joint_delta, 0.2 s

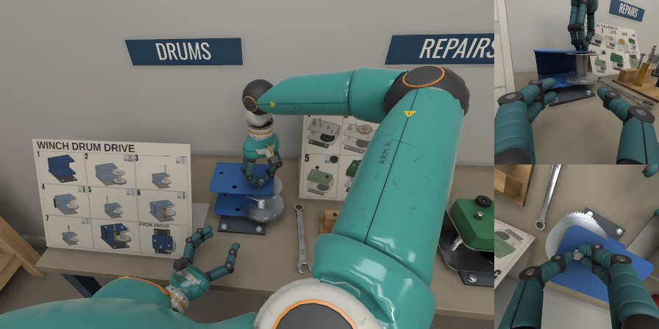R joints 108 67 -98 96 -76 73 120, 504 -244 142, -1 0 -100, -30 96 0, 6, tips 0 -13 145, 12 10 145, -12 11 146. L joints 13 11 -55 112 -56 -26 148, 375 -123 75, 79 -61 0, -61 -79 -1, 62, tips 0 40 146, 12 -39 147, -12 -39 147. Torso joints 464. Base. Camera -11 -182 648, 75 -4 -66, -10 -99 -6

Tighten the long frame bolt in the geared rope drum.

R500500499502499499506494t500510496i500496498m500494497 L500500500501500500500501t500500500i500500500m500500500 B500500500
